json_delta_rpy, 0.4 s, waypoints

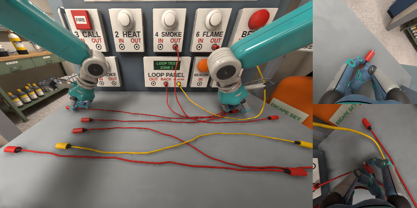R 498 -308 23, 18 -61 -77, -22 74 -64, 0, tips 0 23 79, 18 0 123, 0 -5 97, -18 0 124. L 521 328 13, 2 62 -78, 2 78 62, 0, tips 0 -24 80, 8 0 124, 0 5 96, -8 0 124. Base. Head 0 32. Camera 166 0 247, 85 0 -53, 0 -100 0

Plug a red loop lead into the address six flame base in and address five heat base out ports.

{"right": {"position": {"x": -5.8, "y": 17.8, "z": -10.8}, "rotation": {"roll": 0.0, "pitch": -0.1, "yaw": 0.0}, "thumb": {"thumb_x": 0.0, "thumb_y": 0.0, "thumb_z": 5.5}, "index": {"index_x": 0.1, "index_y": 0.0, "index_z": 0.0}, "middle": {"middle_x": 0.0, "middle_y": -6.0, "middle_z": -10.0}}, "left": {"position": {"x": 0.3, "y": 0.2, "z": 0.1}, "thumb": {"thumb_x": 0.0, "thumb_y": 0.5, "thumb_z": 4.1}, "index": {"index_x": -9.8, "index_y": 0.0, "index_z": -5.0}, "middle": {"middle_x": 0.0, "middle_y": 5.6, "middle_z": -10.1}, "ring": {"ring_x": 10.1, "ring_y": 0.0, "ring_z": -5.4}}, "base": {"forward": -0.2, "left": 0.0, "turn_left": 0.0}}
